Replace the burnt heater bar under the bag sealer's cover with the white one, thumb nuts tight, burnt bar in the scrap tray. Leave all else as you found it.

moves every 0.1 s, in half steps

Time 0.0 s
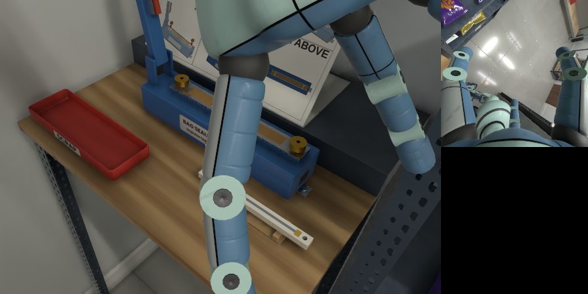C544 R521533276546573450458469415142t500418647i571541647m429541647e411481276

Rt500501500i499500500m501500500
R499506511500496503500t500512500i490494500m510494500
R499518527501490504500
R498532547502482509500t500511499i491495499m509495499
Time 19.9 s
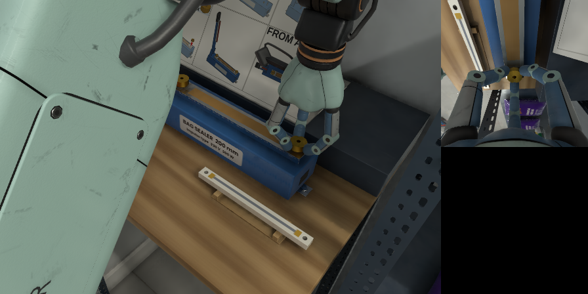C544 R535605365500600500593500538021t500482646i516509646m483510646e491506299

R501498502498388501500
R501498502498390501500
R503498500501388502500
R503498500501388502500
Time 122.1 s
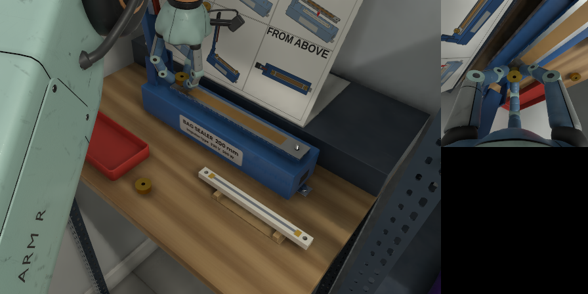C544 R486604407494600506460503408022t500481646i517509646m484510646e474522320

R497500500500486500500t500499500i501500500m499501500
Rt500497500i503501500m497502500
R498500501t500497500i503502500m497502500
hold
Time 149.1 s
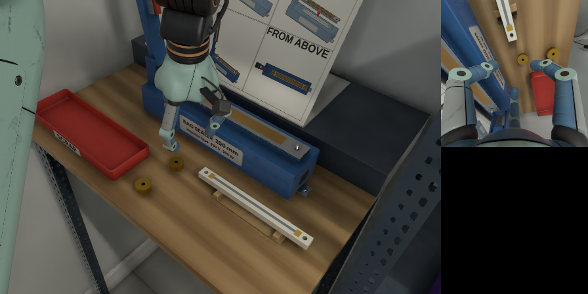C544 R490608375496600504400496502062t500461646i534520647m466520646e474500299

R523476515494602502500
R526482518496600501500
R531490521494600500500
R534496521494598500500
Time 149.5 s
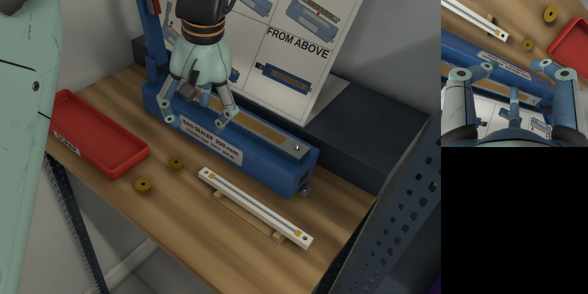C544 R496604378497600503430496571062t500461646i534519647m466520646e476502301

R535498523497600500500
R536498524497602500500
R536500524497600500500
R536500524499600498500
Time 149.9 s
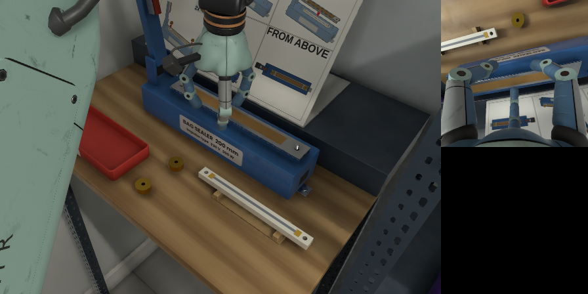C544 R504603383498600501497499600062t500461646i534519647m466520646e480507306

R535498523497596497500
R531498521497586497500
R524500516499566498500
R516500510500544500500
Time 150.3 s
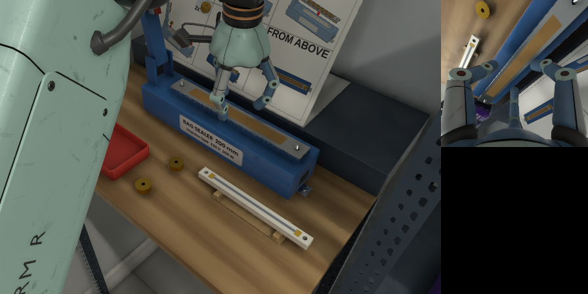C544 R511603387500600500557500582062t500461646i534519647m466520646e483512310

R507500505500522500500
R501500502
hold
hold
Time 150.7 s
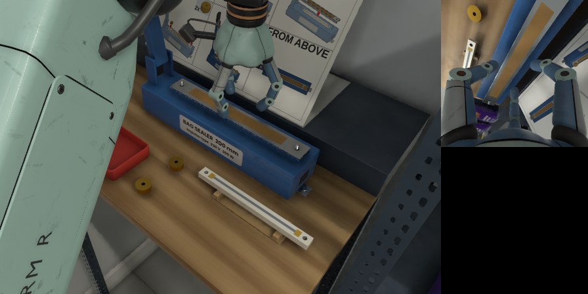C544 R512603388500600500565500576062t500461646i534519647m466520646e483513310

R500512500
R501524502
R501528502
R501524502502500499500
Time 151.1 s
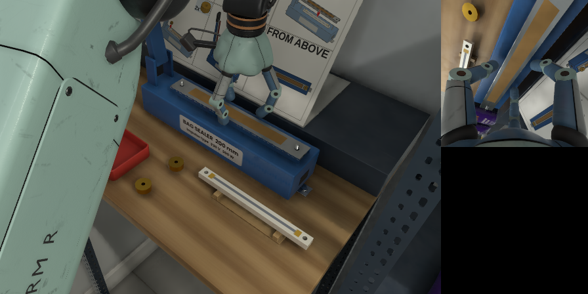C544 R512608388500600500565500576062t500461646i534519647m466520646e484514311

R500514500
hold
hold
Rt500505500i495497500m505497500
Rt500511500i490494500m510494500
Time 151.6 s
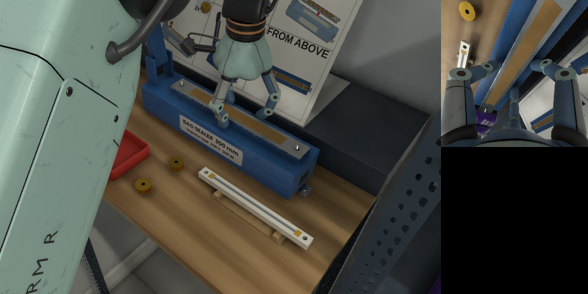C544 R512609388500600500565499576061t500461646i534519647m466519646e484515312

Rt500511500
Rt500502500i496498499m503498499
Rt500502498i497498498m502498498
Ri498498498
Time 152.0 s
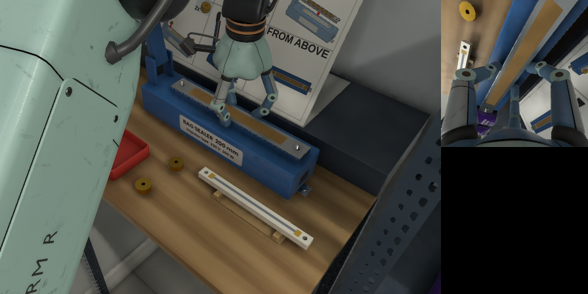C544 R512609388500600500565500576048t500466647i526516646m473516646e484515312

Rt500508499i495495499m506495499
Rt500508499
Rm504496500
hold
R500498500m502495499
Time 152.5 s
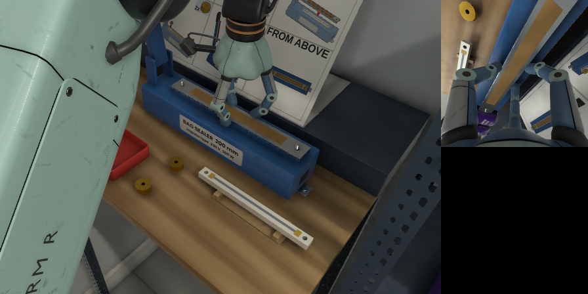C544 R512609388500600500565500576044t500467647i524515646m476515646e484515312

R500494500
R500492500i498495499
R500492500
R500492500
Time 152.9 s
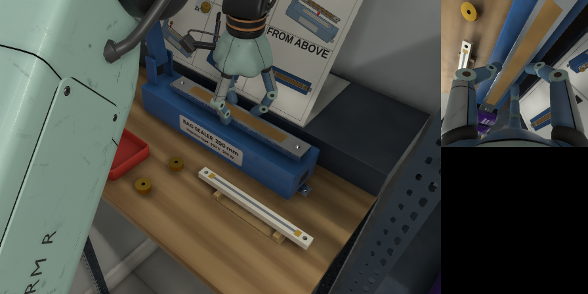C544 R512607388500600500565500576044t500467647i525515646m475515646e483514311

R500492500
R500494500
Ri499495499m501495499
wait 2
R500486500
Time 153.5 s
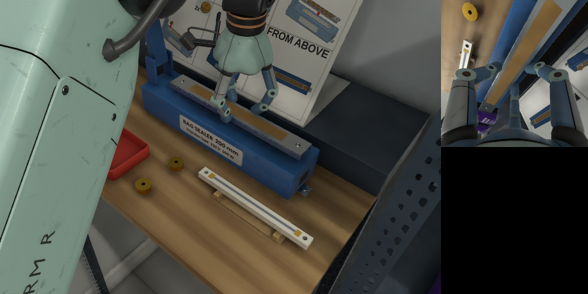C544 R512606388500600500565499576044t500467647i525515646m475515646e483514311

R500474497
R500472487
R498478473
R497492450
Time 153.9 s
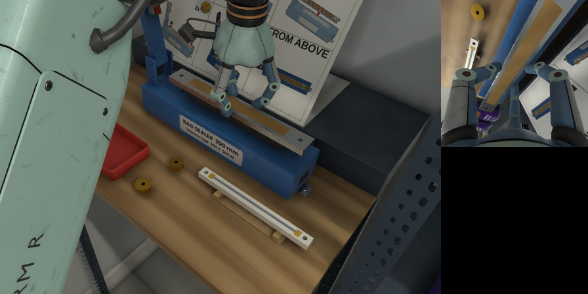C544 R512601385500600501565499576044t500467647i525515646m475515646e482510308

R494504429
R494510419
R494512416
R495518417
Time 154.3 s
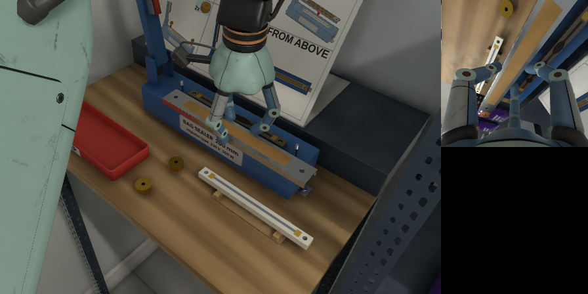C544 R510603369501600501565499576044t500467647i525515646m475515646e480500297

R495522420
R496528422
R495530423
R494534426498500501500
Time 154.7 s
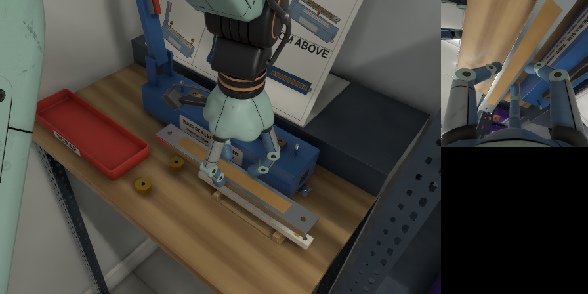C544 R509609352501600501565499576044t500467647i525515646m475515646e478494288

R494536426
R494538426
R495538430
R497542453
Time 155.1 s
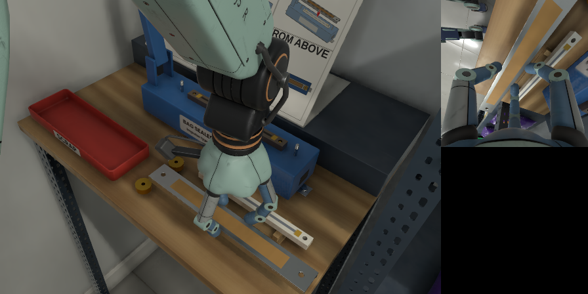C544 R508618336500600501565499576044t500467647i525515646m475515646e478491284

R498542476
R501534492
R500522497t500506498i499496499m501496499
R499510498t500502500i500499500m500499500
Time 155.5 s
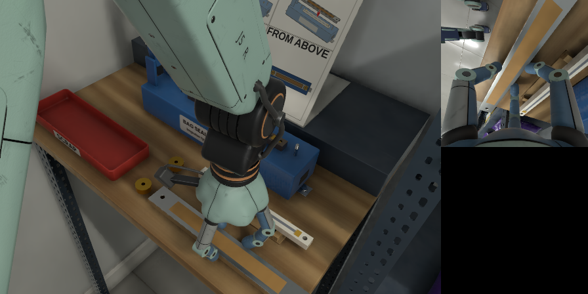C544 R507625333500600500565500576044t500467647i525515646m475515646e480493287

Rt500499500i501501500m499501500
Rt500497500i503502500m497502500
R501500502t500495500i505502500m495502500
Rt500492499i509504500m491504500
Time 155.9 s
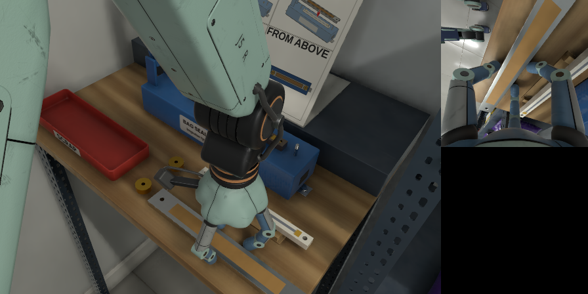C544 R507626333500600500565500576053t500463647i528517647m472517646e480494287

R500500500t500496499m493503500
Rt500499500i505503500
hold
Rt500501500
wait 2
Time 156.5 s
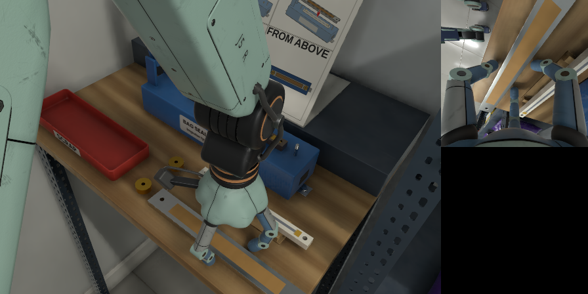C544 R507626333500600500565500576063t500460646i534520647m466520646e480494287

R500482500
R501462507t500506500i495497500m505497500
R502452533t500512500i490494500m510494500
R504450563t500509500i493496500m507496500
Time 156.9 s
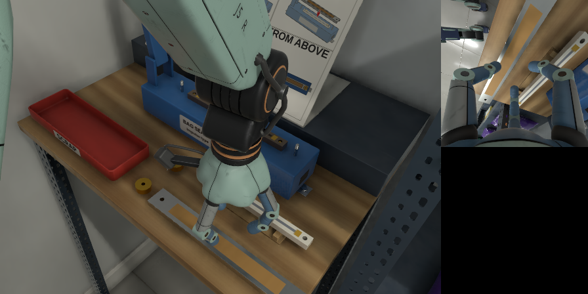C544 R508617337500600500565499576049t500468647i529517647m471516646e478492284

R505452583t500503499i495497499m505497499
R506452590t500503500i496498500m503498500
R504454594t500504499i495497499m504498499
R504462597t500508498i491495497m509495497
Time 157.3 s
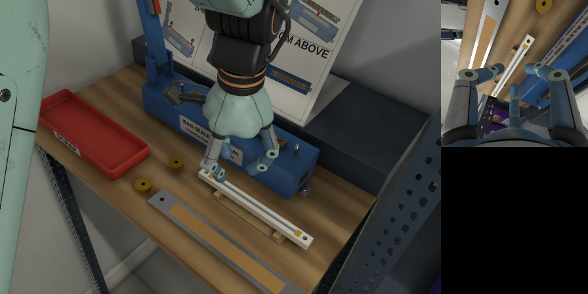C544 R509607357500600500565500576039t500472646i524514646m476514646e479495290

R506472600t500501500i498499500m501500500
R508482601t500503499i495497498m505497498
R506490600t500497502i504502502m497502502
R504496591
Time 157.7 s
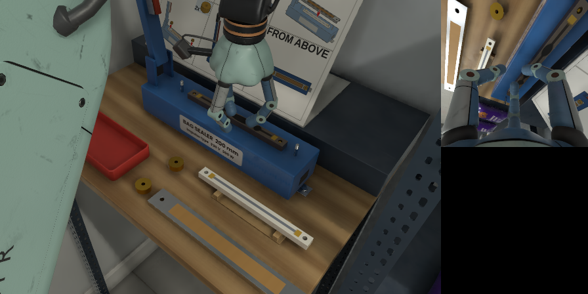C544 R511603379500600499565501576033t500474646i521512645m479512645e481505303

R505500570
R502500546m498501501
R501500523
hold
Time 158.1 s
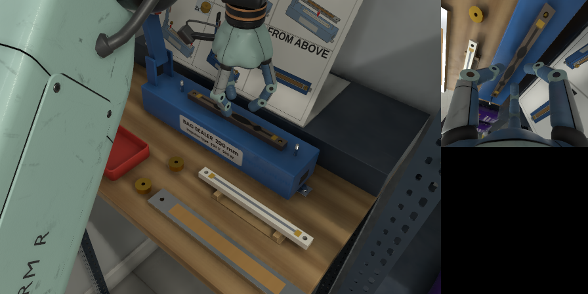C544 R511603387500600500565500576038t500472647i524514647m477513647e483512310

hold
hold
R500512500
R500524500
R500528500
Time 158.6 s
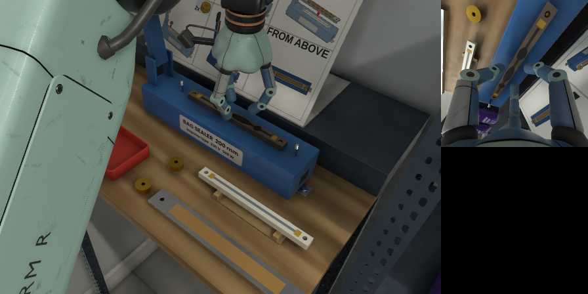C544 R511606387500600500565500576038t500472647i524514647m477514647e483513311

R500522500
R500512500
R500504500
hold
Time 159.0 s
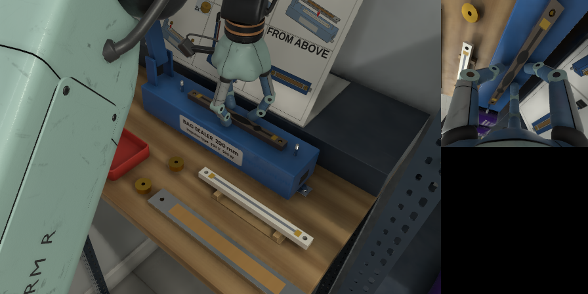C544 R511609387500600500565500576038t500472647i524514647m477514647e483514311

Rt500512500i490494500m510494500
Rt500504499i496498499m504498499
Rt500504500i496498500m503498500
Ri498499500m505497500
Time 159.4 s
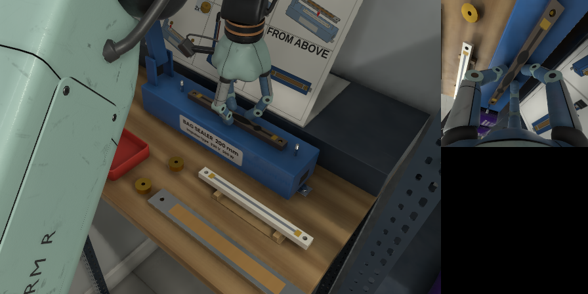C544 R511609388500600500565500576028t500478647i519511646m481511646e483514311

Rt500506499i495497499m505497499
Rt500507498i494496497m506496497
Rt500507498i494496497m505497497
hold
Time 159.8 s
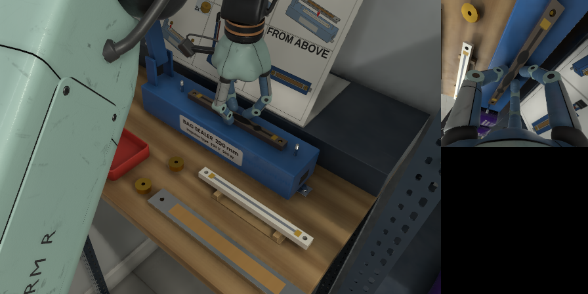C544 R511609387500600500565500576021t500480647i514510645m486510645e483514311

hold
R500496500
R500494500
R500492500
R500492500
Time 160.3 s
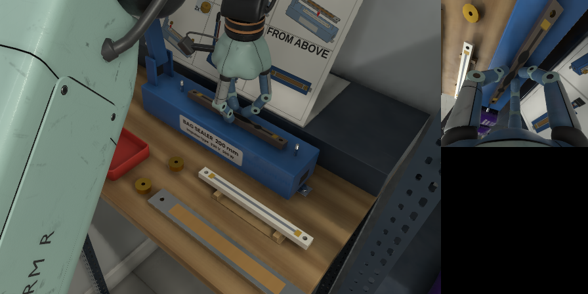C544 R511608387500600500565500576017t500481647i513509645m488509645e483514311

R500492500
R500492500
hold
hold
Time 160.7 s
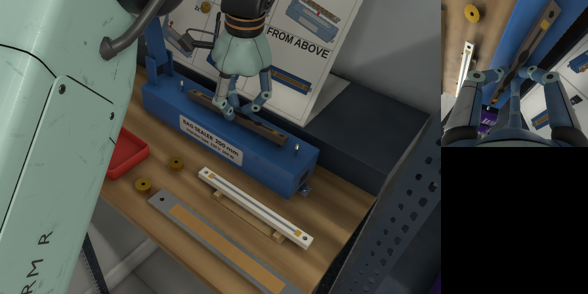C544 R511607388500600500565500576017t500481647i513509645m488509645e483513311

hold
R500502500
R500504500
R500506500
R500508500
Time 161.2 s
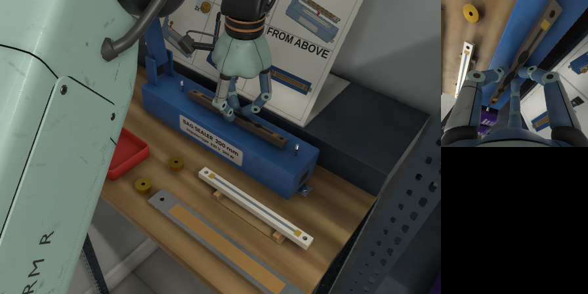C544 R511608388500600500565500576017t500481647i512509645m488509645e483514311

R500508500
R500508500t500505498
Rt500502498i502499500m498499500
Rt500496500i507502502m493502502
Rt500492500i511504502m489504502
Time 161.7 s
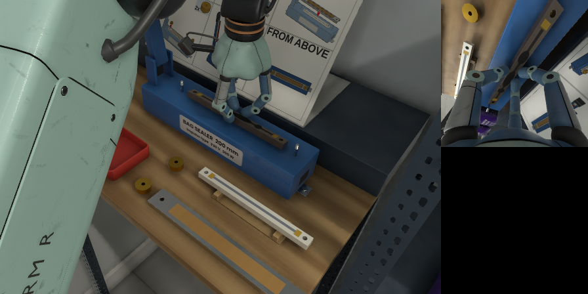C544 R511608388500600501565500576018t500480646i513509644m487509644e483514311

Rt500492500i512505502m488505502
Rt500494500i508504501
Rt500498500i503502500
Rm499500500
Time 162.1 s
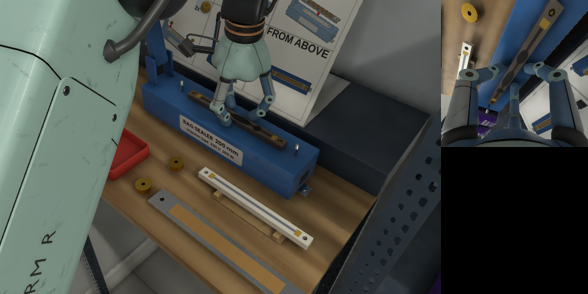C544 R511609388500600500565500576040t500472646i524514646m476514646e483514311

hold
hold
R500488500
R500476500
R500472500
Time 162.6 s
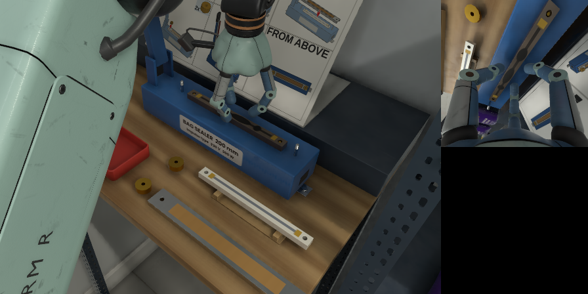C544 R511606388500600500565500576039t500472646i524514646m476514646e483513311

R500478500
R500488500
hold
hold
hold
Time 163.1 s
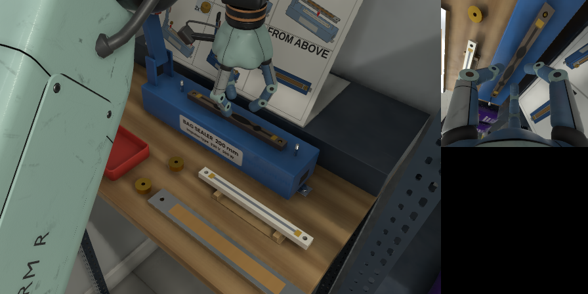C544 R511603388500600500565500576039t500472646i524514646m476514646e483512310

R500512500
R500522500
R500526500
R500522500
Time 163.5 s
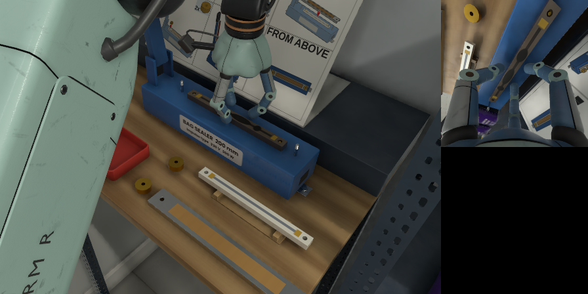C544 R511608388500600500565500576039t500472646i524514646m476514646e483514311

R500514500
hold
hold
Rt500506500i496497500m505498500
Rt500512500i491494500m510495500
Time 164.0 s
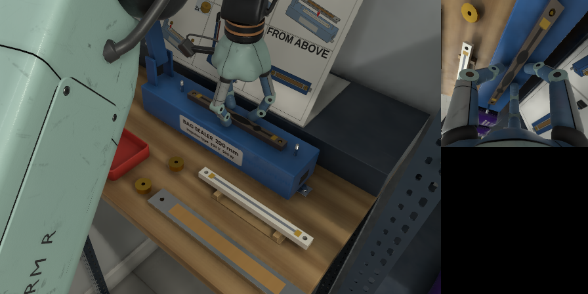C544 R511609388500600500565500576038t500473646i523514646m476513646e483514311

Ri491494500m510495500
Rt500502499i497498499m504498499
Rt500502498i497498498m502498498
Rt500504497i496497497m503496497
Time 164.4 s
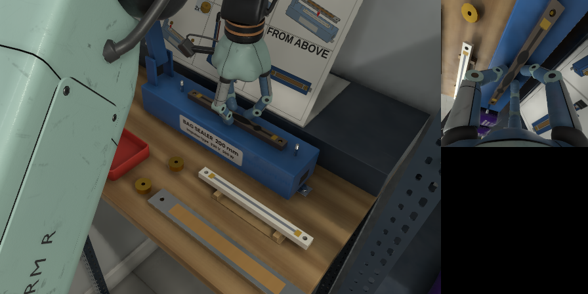C544 R511609388500600500565500576024t500479646i517510646m484510646e483514311

Rt500508498i494496498m504495498
Rm505496498
hold
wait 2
R500498500
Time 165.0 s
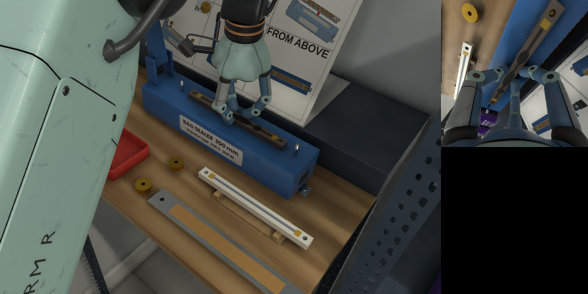C544 R511609387500600500565500576020t500480647i514510645m486510645e483514311

R500494500
R500492500
R500492500
R500492500
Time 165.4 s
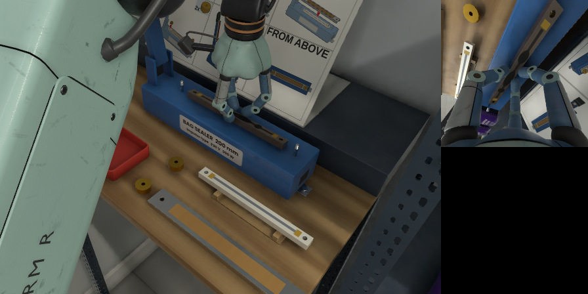C544 R511608387500600500565500576017t500481647i513509645m488509645e483514311

R500492500
R500494500
hold
hold
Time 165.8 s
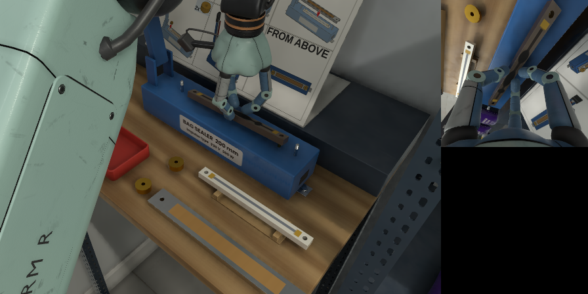C544 R511607388500600500565500576017t500481647i513509645m488509645e483513311

hold
R500502500
R500504500
R500506500
R500508500
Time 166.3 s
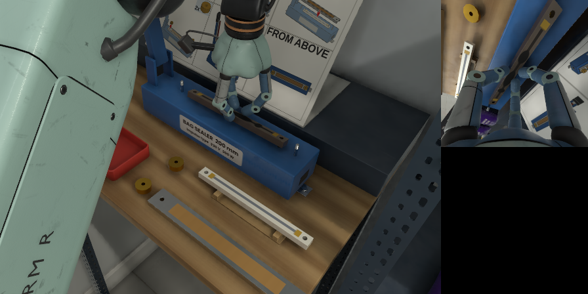C544 R511608388500600500565500576017t500481647i512509645m488509645e483514311

R500508500
R500508500t500505498m501497499
Rt500502498i502499500m498499500
Rt500496499i508502501m493502501
Rt500492500i511504502m489504502
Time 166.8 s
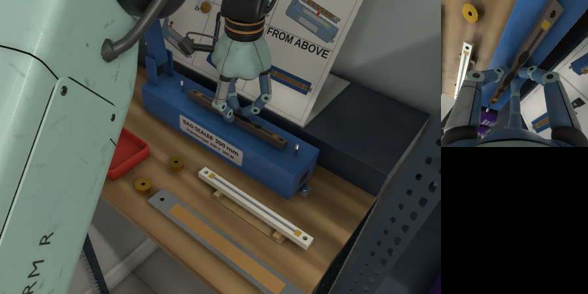C544 R511608388500600501565500576018t500480646i513509644m487509644e483514311

Rt500492501i512505503m488505503
Rt500494501
Rt500498500m497502500
Ri501500500m499500500
